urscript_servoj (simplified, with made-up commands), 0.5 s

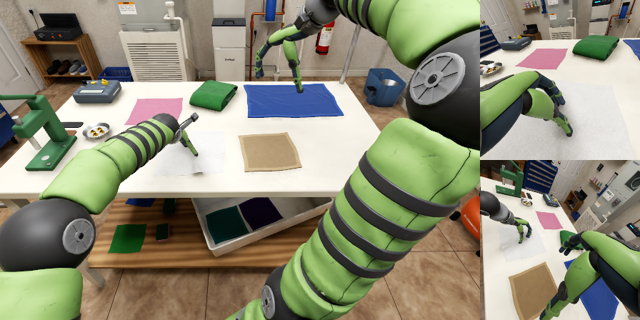R joints 34 -13 -5 91 10 62 -48, 400 -589 933, 0 0 -100, 100 0 0, 118, tips 15 -28 141, 23 110 144, 6 110 144. L joints -47 70 2 55 -40 31 69, 630 -415 657, -5 -39 -92, -98 18 -2, 48, tips 15 -10 146, 23 -71 144, 7 -74 144. Torso joints 337. Camera 30 -61 1235, 51 -52 -69, -71 -70 0
right: servoj([0.5944, -0.2189, -0.0952, 1.5806, 0.1747, 1.0828, -0.8380])
right: rq_move(0)
right: set_thumb([0.015, -0.028, 0.141])
right: set_index([0.023, 0.110, 0.144])
right: set_middle([0.006, 0.110, 0.144])
left: servoj([-0.8276, 1.2224, 0.0298, 0.9515, -0.6972, 0.5427, 1.1974])
left: rq_move(152)
left: set_thumb([0.015, -0.010, 0.146])
left: set_index([0.023, -0.071, 0.144])
left: set_middle([0.007, -0.074, 0.144])
set_torso([0.337])

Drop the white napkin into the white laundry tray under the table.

right: servoj([0.5944, -0.2187, -0.0950, 1.5796, 0.1745, 1.0835, -0.8376])
left: servoj([-0.8238, 1.2274, 0.0356, 0.9497, -0.6930, 0.5483, 1.1920])
left: rq_move(188)
left: set_thumb([0.015, -0.018, 0.146])
left: set_index([0.023, -0.061, 0.143])
left: set_middle([0.006, -0.067, 0.143])
